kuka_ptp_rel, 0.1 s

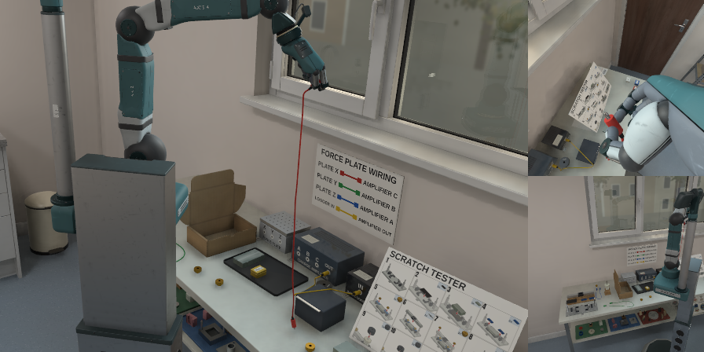R joints 92 -9 93 65 60, 84 -448 752, 52 -17 -84, -71 -64 -31, 3, tips 18 34 107, 19 58 108, 7 45 63. Torso joints 872. Base. Camera -1268 -473 1012, 93 10 -36, 13 -99 6

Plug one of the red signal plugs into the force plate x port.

PTP_REL {A1 -0.32, A2 -0.98, A3 1.46, A4 -0.65, A5 0.26}
GRIP(0.0)
